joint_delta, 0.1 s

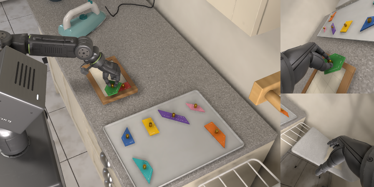R joints -4 113 16 121 91 -58 42, 460 -333 1185, 0 0 -100, 100 0 0, 81, tips 13 -10 103, 18 89 104, 3 90 105, -11 90 102, -24 88 86. L joints 107 103 -118 118 87 -44 -10, 401 409 989, 0 -1 -100, -92 40 -1, 3, tips 12 -27 105, 13 -47 106, 5 -37 56, -8 -34 50, -18 -34 45. Torso joints 778. Base. Camera 159 -494 1937, 25 63 -73, 93 -37 0

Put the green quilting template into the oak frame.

R499500500500499501500500 L494520500456550499410497t501493498i501508498m500500500r500500501l500500500 B500500500
